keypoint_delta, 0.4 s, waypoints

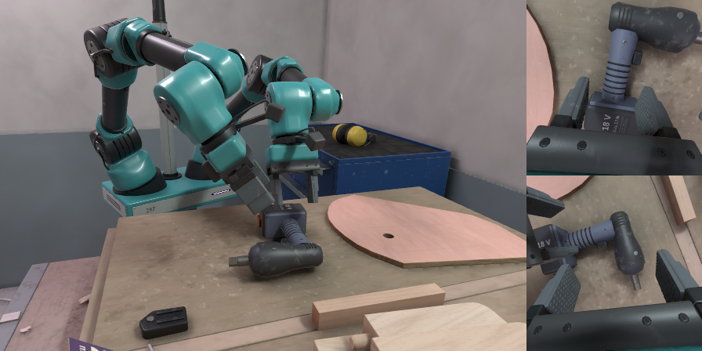R -5 202 552, 59 81 1, 5 -3 -100, 94. L 65 246 636, 10 92 -37, -98 3 -19, 58. Camera 345, 0 30 95, 100 -1 0

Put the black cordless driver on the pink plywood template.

R509527477477513502472519501 L499503490500501503500499500
